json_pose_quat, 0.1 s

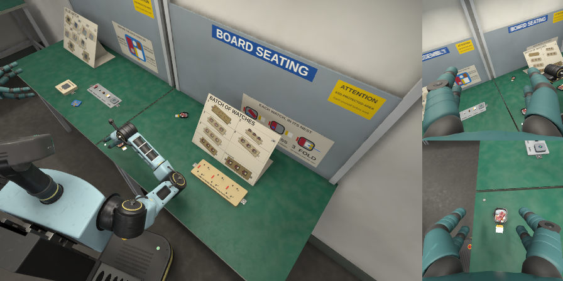R 463 136 931, 21 66 -73, 92 -37 -7, 88, tips 19 -52 131, 19 52 132, -19 52 132, -19 -52 132. L 397 379 1294, 81 -58 -7, -58 -77 -28, 112, tips 19 66 131, 19 -66 131, -19 -66 131, -19 66 131. Base. Camera -76 -548 1891, 57 18 -81, 30 -95 0
{"right": {"position": [0.463, 0.136, 0.931], "rotation": [0.235, -0.777, -0.508, -0.286], "gripper": 0.088, "thumb": [0.019, -0.052, 0.131], "index": [0.019, 0.052, 0.132], "middle": [-0.019, 0.052, 0.132], "ring": [-0.019, -0.052, 0.132]}, "left": {"position": [0.397, 0.379, 1.294], "rotation": [0.117, 0.658, -0.320, 0.671], "gripper": 0.112, "thumb": [0.019, 0.066, 0.131], "index": [0.019, -0.066, 0.131], "middle": [-0.019, -0.066, 0.131], "ring": [-0.019, 0.066, 0.131]}, "base": [0.000, 0.000, 0.000]}

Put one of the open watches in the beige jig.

{"right": {"position": [0.493, 0.173, 0.892], "rotation": [0.169, -0.809, -0.495, -0.269], "index": [0.019, 0.052, 0.131], "middle": [-0.019, 0.052, 0.131], "ring": [-0.019, -0.052, 0.131]}, "left": {"rotation": [0.117, 0.657, -0.321, 0.672]}}
